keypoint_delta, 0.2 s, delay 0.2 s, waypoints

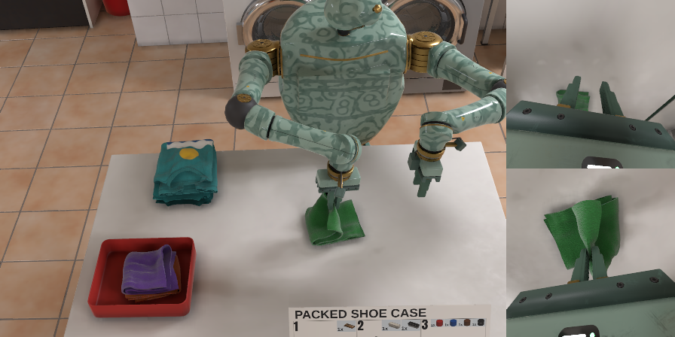R 121 1371 1218, -11 99 -2, -98 -11 -14, 8. L 347 1292 1193, -9 100 -1, 6 0 -100, 36. Base. Camera 1455, -5 71 71, 100 8 0

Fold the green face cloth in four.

R526528505496500498504501499 L500500500500500500500500500 B500500500
